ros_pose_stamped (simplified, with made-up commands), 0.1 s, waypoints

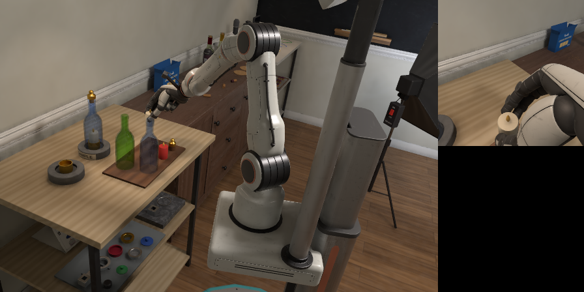R 524 -458 165, 53 18 -83, 32 -95 0, 32, tips 22 38 177, 33 90 178, 9 92 178, -14 60 80, -31 59 73. Base. Camera 154 960 864, 4 -87 -49, -99 -11 11
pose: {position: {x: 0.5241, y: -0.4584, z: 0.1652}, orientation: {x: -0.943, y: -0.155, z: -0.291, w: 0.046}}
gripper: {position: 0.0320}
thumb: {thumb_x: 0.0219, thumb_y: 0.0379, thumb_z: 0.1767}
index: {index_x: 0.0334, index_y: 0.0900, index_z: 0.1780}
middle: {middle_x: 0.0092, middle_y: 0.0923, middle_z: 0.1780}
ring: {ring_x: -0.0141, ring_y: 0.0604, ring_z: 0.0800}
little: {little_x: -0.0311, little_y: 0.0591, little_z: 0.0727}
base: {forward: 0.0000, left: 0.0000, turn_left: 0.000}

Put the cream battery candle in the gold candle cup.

pose: {position: {x: 0.5598, y: -0.4243, z: 0.2089}, orientation: {x: -0.941, y: -0.164, z: -0.292, w: 0.049}}
gripper: {position: 0.0167}
thumb: {thumb_x: 0.0229, thumb_y: 0.0477, thumb_z: 0.1747}
index: {index_x: 0.0333, index_y: 0.0861, index_z: 0.1767}
middle: {middle_x: 0.0082, middle_y: 0.0873, middle_z: 0.1760}
ring: {ring_x: -0.0145, ring_y: 0.0605, ring_z: 0.0799}
little: {little_x: -0.0304, little_y: 0.0589, little_z: 0.0732}
base: {forward: -0.0003, left: 0.0003, turn_left: 0.000}
